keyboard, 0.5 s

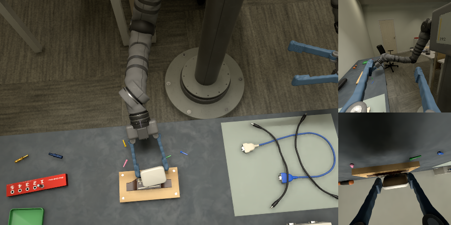R -69 948 128, 20 48 -86, 97 0 23, 79. L 343 707 389, -99 7 15, 17 29 94, 124. Camera 1001, -1 95 32, 100 1 0

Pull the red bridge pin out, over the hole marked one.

R> r9 w2 i2 j1 x10
